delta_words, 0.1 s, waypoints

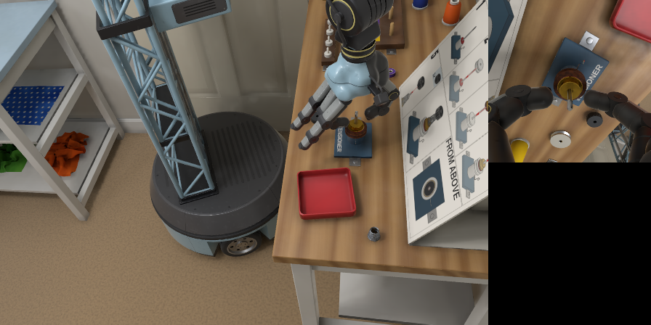R 120 702 664, 1 100 0, -97 0 -26, 35, tips 0 -32 157, 30 125 157, 0 27 159, -30 122 159. Camera 767, -13 76 63, 99 17 0

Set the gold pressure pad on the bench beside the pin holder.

R down 8 tipaway 0 close 1t500502500i500499501m500502500r500503498
